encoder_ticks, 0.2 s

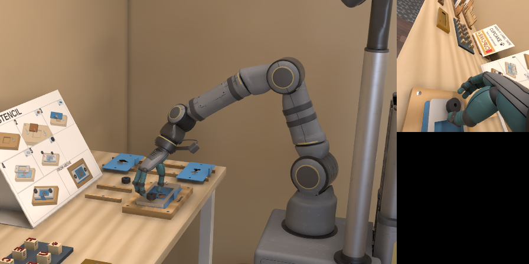R joints 14 14 12 110 42 41 -82, 488 67 911, -1 0 -100, 64 77 -1, 37, tips 12 14 105, 20 64 105, 5 64 106. Torso joints 479. Base. Camera -50 1587 1549, 25 -93 -28, -96 -27 4
2208,2211,2180,3299,2526,2514,1111,37,12,14,105,20,64,105,5,64,106,479,0,0,2048

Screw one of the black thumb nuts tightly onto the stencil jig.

2236,2350,2210,3107,2435,2778,870,38,13,14,105,20,65,105,5,64,105,479,0,0,2048
